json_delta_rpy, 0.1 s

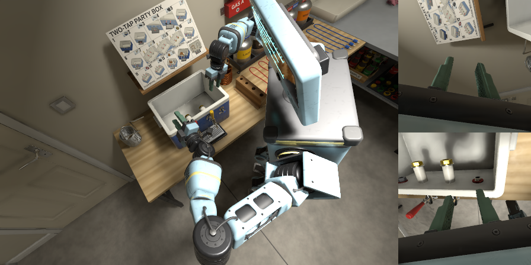R 384 -216 310, 15 20 -97, -58 -77 -25, 39. L 490 69 427, 73 -69 0, 34 36 -87, 38. Base. Camera 198 440 1079, 24 -42 -87, -96 -21 -16

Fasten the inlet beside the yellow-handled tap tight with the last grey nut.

{"left": {"position": {"x": 0.2, "y": -0.4, "z": -0.2}}, "base": {"forward": -2.3, "left": -4.7, "turn_left": -1.2}}
